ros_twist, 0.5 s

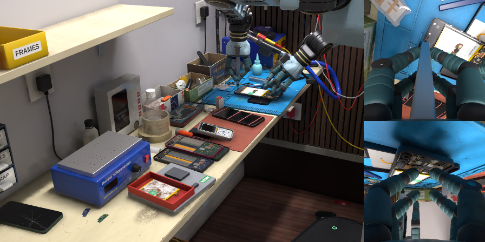R 377 -26 44, 54 47 -70, -66 75 0, 14, tips 19 -15 131, 19 15 131, -19 15 131, -19 -14 131. L 488 18 76, 3 1 -100, -80 -60 -3, 7, tips 18 13 131, 19 -10 131, -19 -5 130, -19 5 130. Base. Camera -528 1255 645, 66 -62 -42, -70 -71 -5

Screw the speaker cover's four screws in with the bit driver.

right_twist: {linear: {x: 0.000, y: 0.000, z: 0.000}, angular: {x: 0.00, y: 0.00, z: 0.00}}
right_gripper: {position: 0.016}
right_thumb: {thumb_x: 0.000, thumb_y: 0.000, thumb_z: 0.000}
right_index: {index_x: 0.000, index_y: 0.000, index_z: 0.000}
right_middle: {middle_x: 0.000, middle_y: 0.000, middle_z: 0.000}
right_ring: {ring_x: 0.000, ring_y: 0.000, ring_z: 0.000}
left_twist: {linear: {x: 0.033, y: -0.005, z: 0.002}, angular: {x: 0.01, y: 0.00, z: -2.08}}
left_gripper: {position: 0.000}
left_thumb: {thumb_x: 0.000, thumb_y: 0.000, thumb_z: 0.000}
left_index: {index_x: 0.000, index_y: 0.000, index_z: 0.000}
left_middle: {middle_x: 0.000, middle_y: 0.000, middle_z: 0.000}
left_ring: {ring_x: 0.000, ring_y: 0.000, ring_z: 0.000}
cmd_vel: {linear: {x: 0.000, y: 0.000}, angular: {z: 0.000}}
